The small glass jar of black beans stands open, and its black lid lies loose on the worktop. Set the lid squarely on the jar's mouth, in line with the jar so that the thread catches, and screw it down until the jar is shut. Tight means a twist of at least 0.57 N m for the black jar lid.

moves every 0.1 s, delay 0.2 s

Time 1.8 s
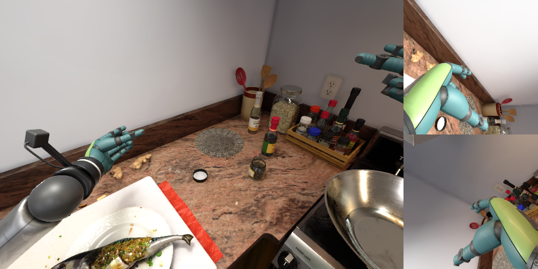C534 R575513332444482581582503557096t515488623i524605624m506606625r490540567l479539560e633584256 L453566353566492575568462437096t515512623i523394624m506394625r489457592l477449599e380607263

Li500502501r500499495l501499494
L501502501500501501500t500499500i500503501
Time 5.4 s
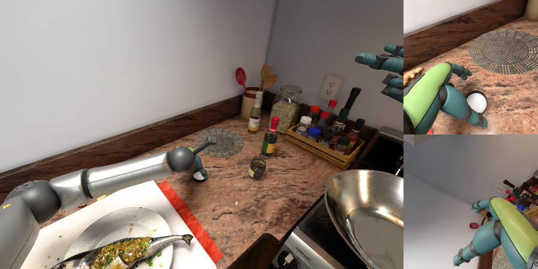C534 R575513332444482581582503557096t515488623i524605624m506606625r490540567l479539560e633584256 L499622378540589521540504408094t515508624i524399625m507399626r490460567l478461560e411584311

L500514499
L501518499m500504500
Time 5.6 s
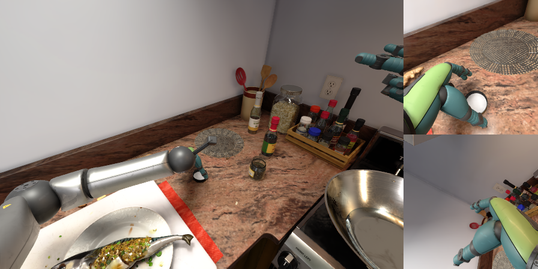C534 R575513332444482581582503557096t515488623i524605624m506606625r490540567l479539560e633584256 L499622378540589521540504408094t515508624i524399625m507399626r490460567l478461560e411584311

L501519499t500496500i500504500m500504500
L500516499t500495501i500502500m500502500r500500499l501500499
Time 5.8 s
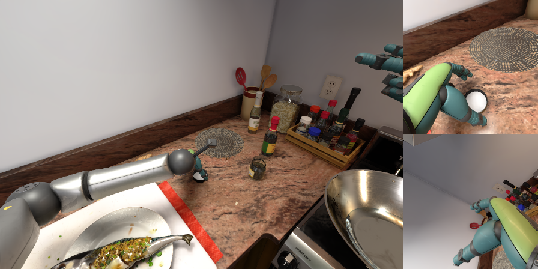C534 R575513332444482581582503557096t515488623i524605624m506606625r490540567l479539560e633584256 L499625378540589521540504408086t515504625i523403626m506402626r490460567l478461560e411585310

L500512500t500483501i500508501m500508500r500500497l501499498
L500506500t500499500i501500500m500501500r500500499l501500500
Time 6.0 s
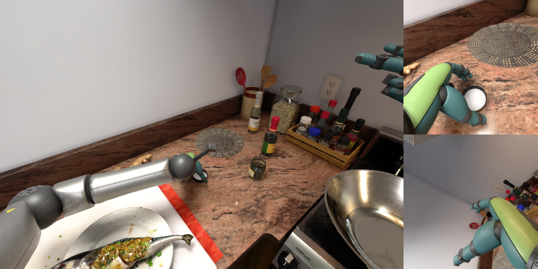C534 R575513332444482581582503557096t515488623i524605624m506606625r490540567l479539560e633584256 L499629378540589521540504408083t515502624i523404626m506404626r490460567l478461560e411587310

L500502500t500491500i500505500m500506499r500499499l500500499
Lt500508499i500498499m500498500r500500501l500500501
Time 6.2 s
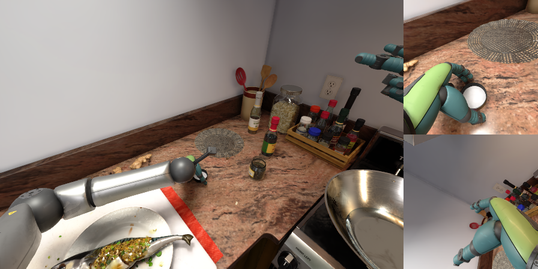C534 R575513332444482581582503557096t515488623i524605624m506606625r490540567l479539560e633584256 L499632378540589521540504408075t515497625i523407626m506406626r490460566l479461559e411589309

hold
Lr500500501
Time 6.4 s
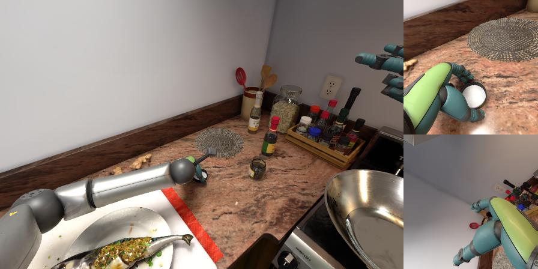C534 R575513332444482581582503557096t515488623i524605624m506606625r490540567l479539560e633584256 L499633378540589521540504408071t515494625i524408626m506408625r490460565l479461559e411589309

hold
L500500500500501500500t500498500i500503500m500503500
